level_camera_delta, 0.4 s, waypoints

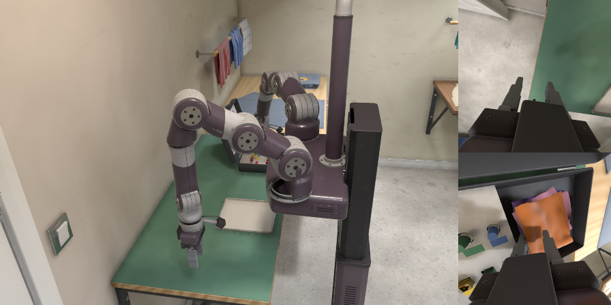R 135 979 1928, 8 92 39, 19 -40 90, 34. L -153 880 969, 1 100 0, 21 0 98, 48. Base. Camera 1040, -3 47 88, 100 6 0

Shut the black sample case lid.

R497419475481500504500 L500500500
